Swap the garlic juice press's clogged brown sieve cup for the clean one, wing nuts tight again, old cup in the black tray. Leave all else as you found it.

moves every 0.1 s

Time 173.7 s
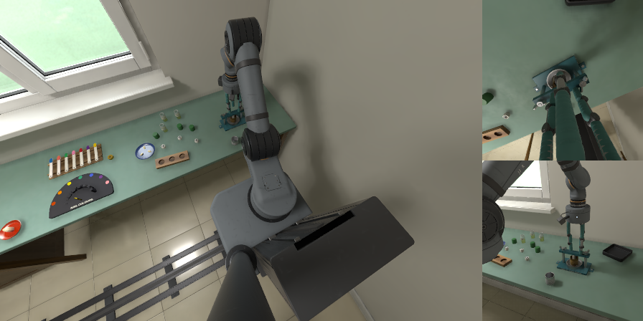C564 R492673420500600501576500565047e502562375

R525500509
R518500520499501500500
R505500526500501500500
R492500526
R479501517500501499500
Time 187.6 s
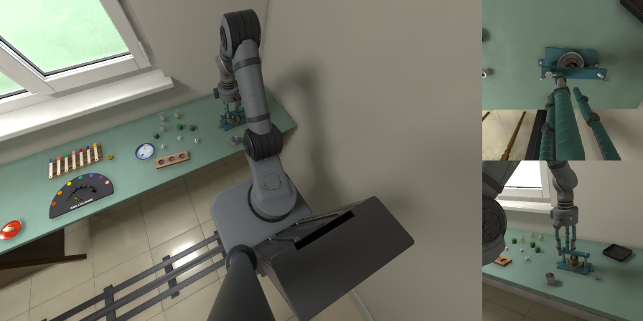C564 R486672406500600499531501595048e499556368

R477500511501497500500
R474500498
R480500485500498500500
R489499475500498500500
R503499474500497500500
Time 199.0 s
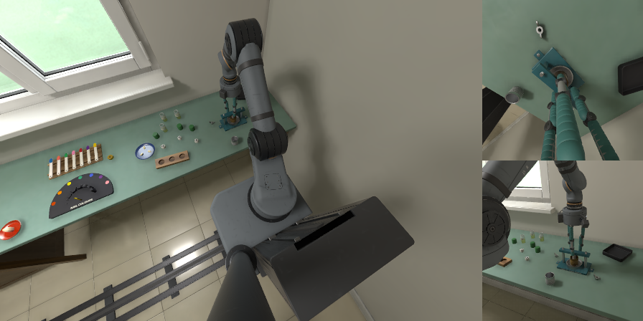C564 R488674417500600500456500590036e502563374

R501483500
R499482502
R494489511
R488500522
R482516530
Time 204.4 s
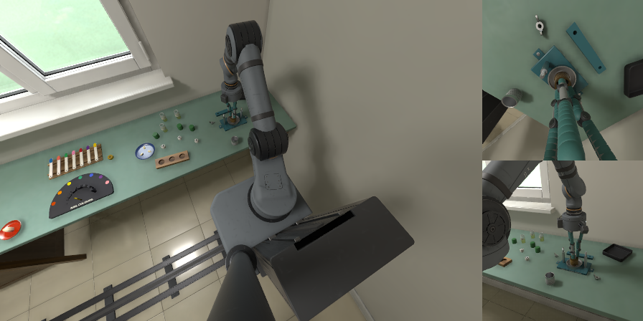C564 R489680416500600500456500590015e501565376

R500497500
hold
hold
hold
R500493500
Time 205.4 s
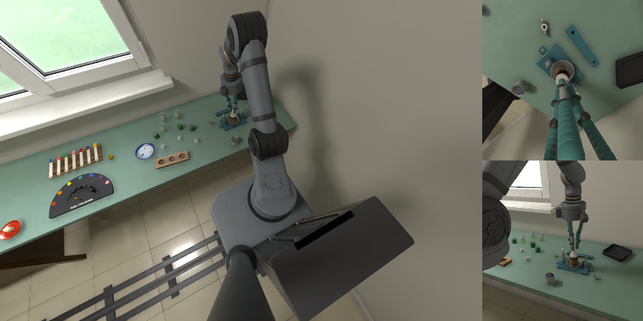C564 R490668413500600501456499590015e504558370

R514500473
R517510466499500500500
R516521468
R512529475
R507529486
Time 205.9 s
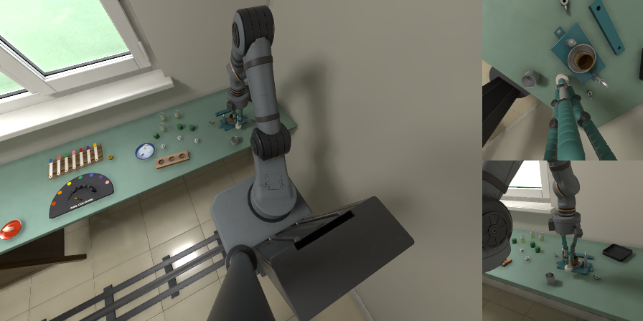C564 R497677399500600500456500590015e507554367

R504524494
R502517498
R501511499
R500506500
R500504500
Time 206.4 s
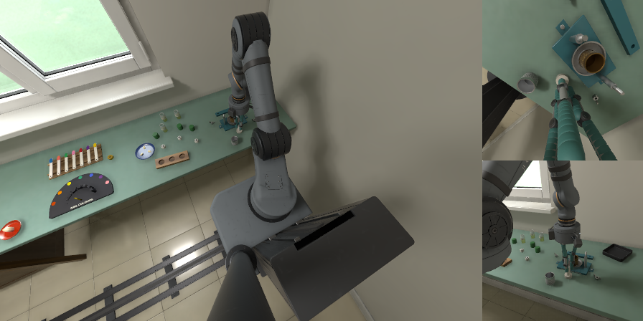C564 R497684398500600500456500590015e506559372

R500502500
R500501500
hold
hold
R499501500500500500516
hold
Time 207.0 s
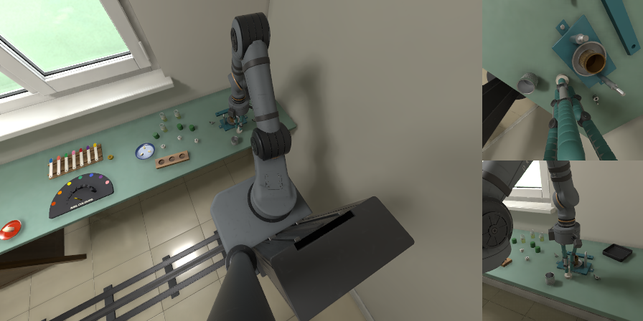C564 R497685398500600500456500590019e505559372

hold
hold
hold
hold
R500498500
R500496500
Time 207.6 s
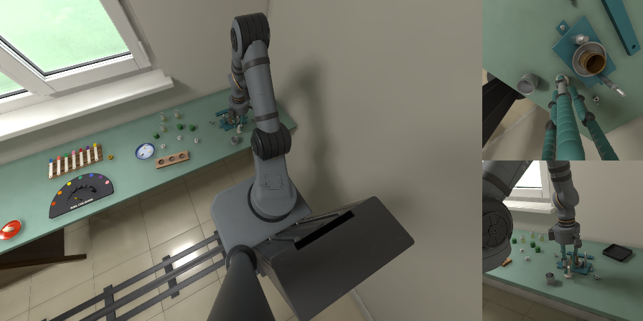C564 R497685398500600500456500590031e506559372

R501493500
R500490500
R498486505502500500529
R493482513506500500500
R488481525512500501500
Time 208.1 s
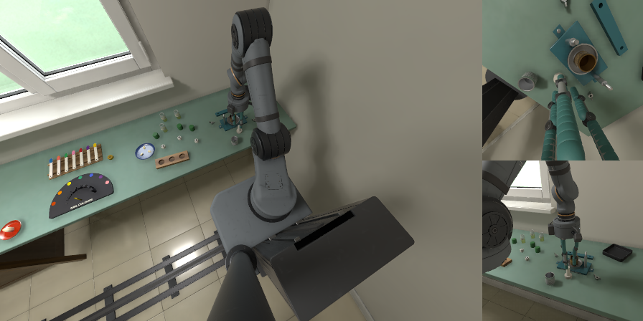C564 R496678400500600504456496590037e506555368

R482484537518500501500
R482493537518500501500
R487506525512500501500
R492514515507500501500
R495516507504500501500
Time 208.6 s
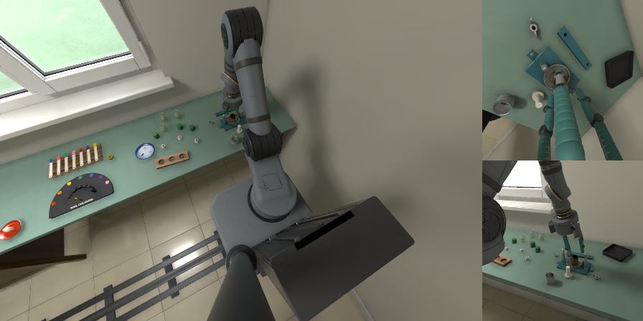C564 R489677415498596528457474586060e499555367

R497515501
R499513499
R500510500500500499488
R501507501
R501504501500500500460
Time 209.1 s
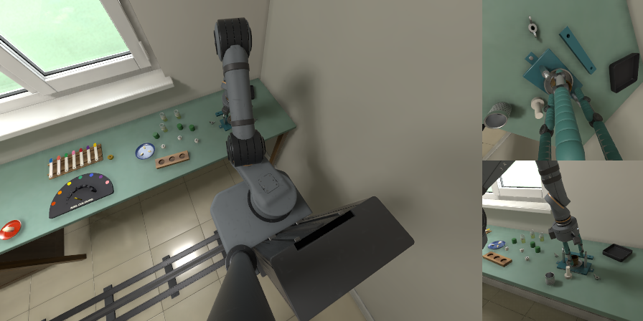C564 R489684416498596529456473586054e494560369

R500502500500500500460
R499500500501500500460
R500500501501500500490
R500500501500500500490
R500500501500500500490
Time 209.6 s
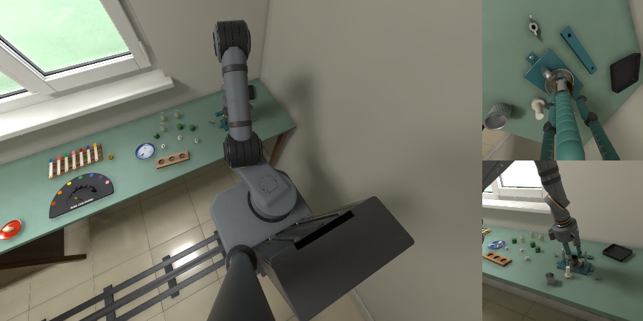C564 R489684415497596529456473586040e494561369

hold
R500499501
R500498501
R500497501
hold
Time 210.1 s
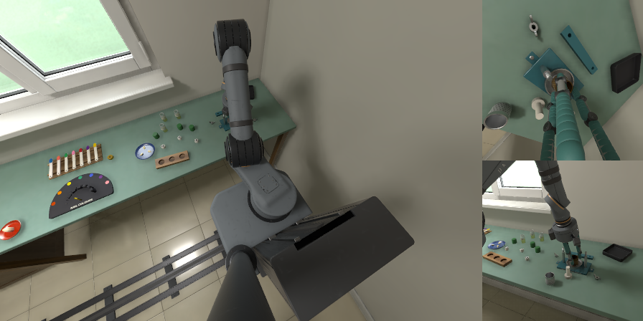C564 R488684415498596529456473586040e494560368

hold
R500491502
R501485503
R502482507
R504484509
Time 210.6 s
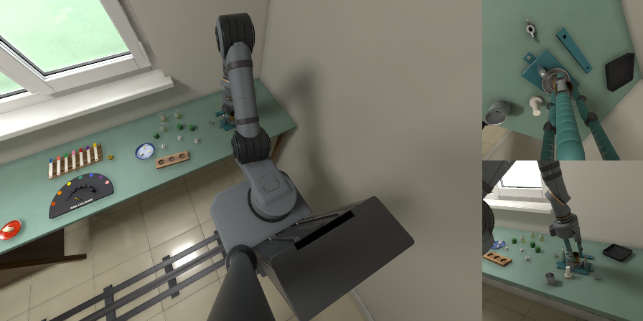C564 R489679417498595530456472586040e496557368

R505489509500500500500
R506491514
R509490527
R512490540501500501500
R515492546
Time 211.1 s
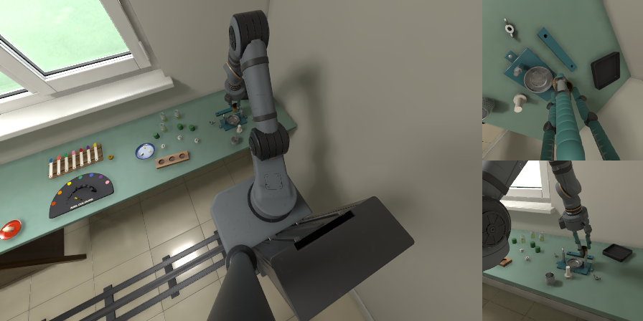C564 R493674429498595530457473586040e505558371

R516495548
R515497548502499500500
R516498549
R516500550503500500500
R516503549
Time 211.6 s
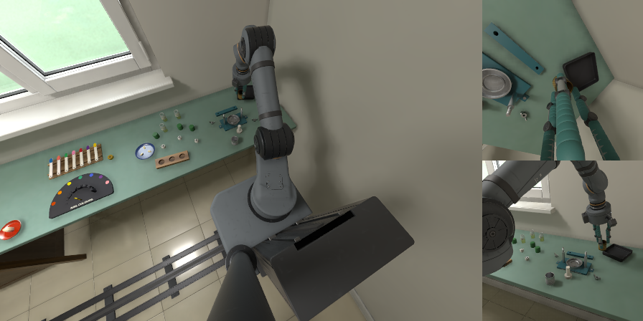C564 R502672454498595530456472586040e513572382

R515507548
R513510543
R509513531503500501500
R505512519
R503506509
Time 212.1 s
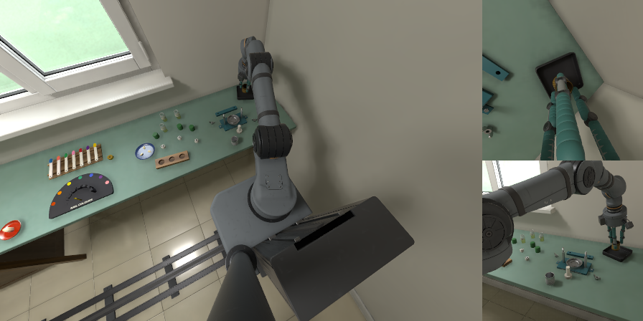C564 R508678472497595532457470585040e516595391

hold
hold
hold
hold
R500504500
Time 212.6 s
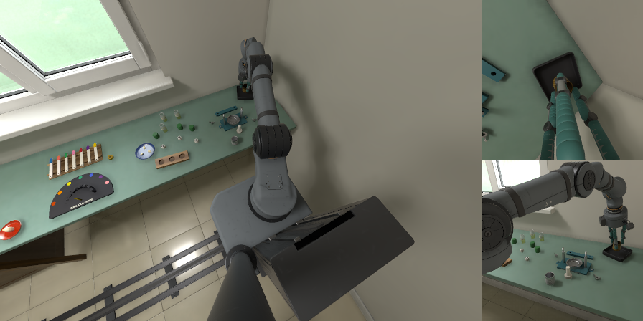C564 R508679473497594533457469585040e516595392

R500509500
R500513501
R499514500
R499512500
R500509500
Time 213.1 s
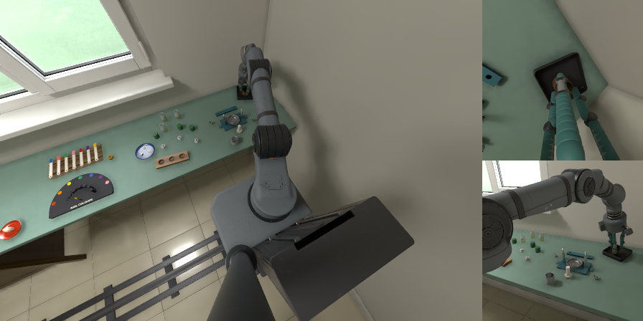C564 R508685473497594533457469585040e516600392

R500506500
R500504500
hold
hold
R500500500500500500500
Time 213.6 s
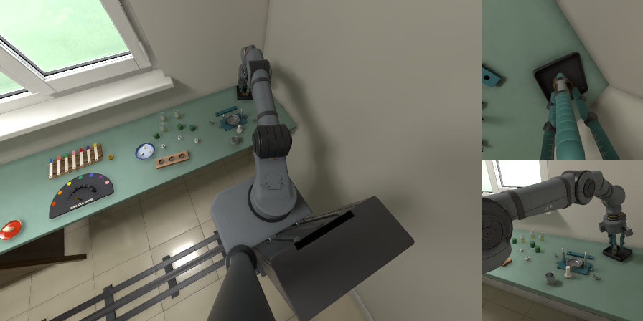C564 R508686473497594533457469585040e516601392

hold
hold
hold
R500501500500500500513
hold
hold
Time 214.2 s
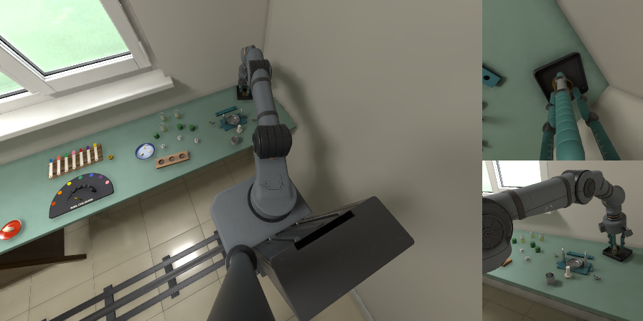C564 R508686473497594533457469585048e516600392

hold
hold
hold
R500498500
R500496500
R500492500
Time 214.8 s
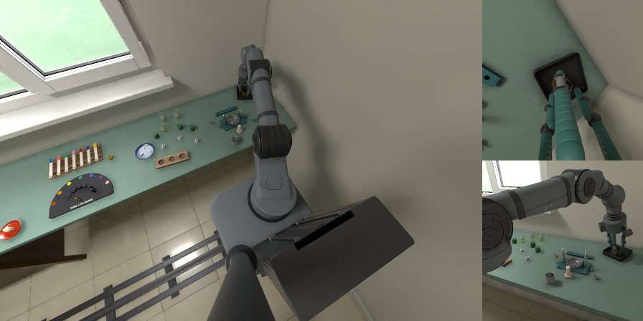C564 R508686473497594533457469585053e516600392

R500487500
R499481497499500499512
R498477489498500499500
R496475479498500500500
R495477464496500500500
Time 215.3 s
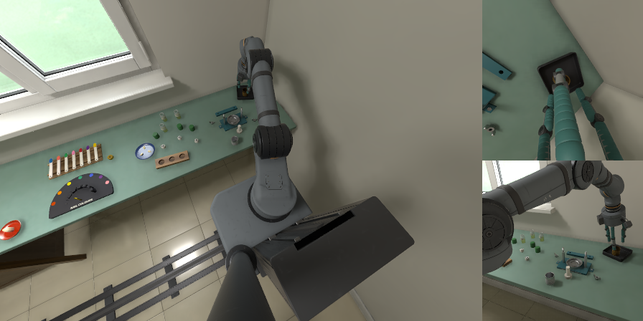C564 R507675469498595532457470585065e516587389

R493480453495500500500
R491485447494500499500
R492490446493500499500
R491494446493500499500
R491496446493500499500
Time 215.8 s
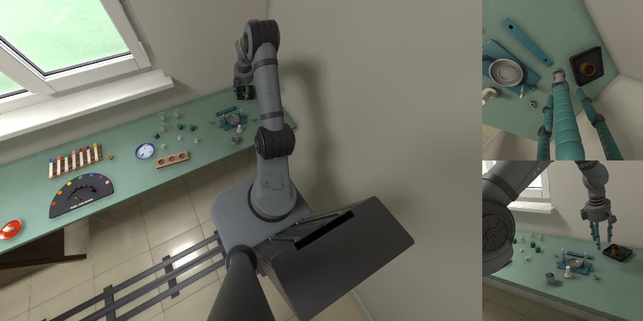C564 R503668442498597524456478587065e514563377

R490498445493500499500
R491499445493500500500
R491501446493500500500
R491503446493500499500
R490505446493500499500
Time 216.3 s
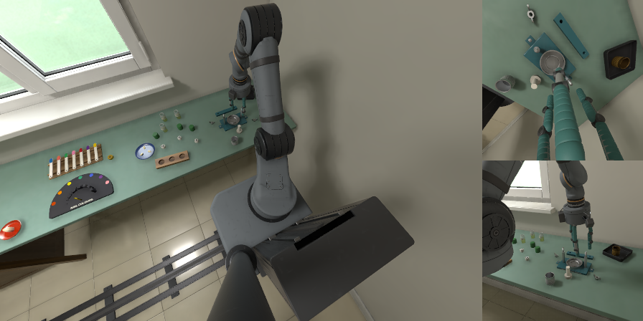C564 R498668413499599514456487589065e510552365

R490507446493500499500
R491510447493500499500
R492514449494500499500
R492519452494500500500
R494522459495500500500
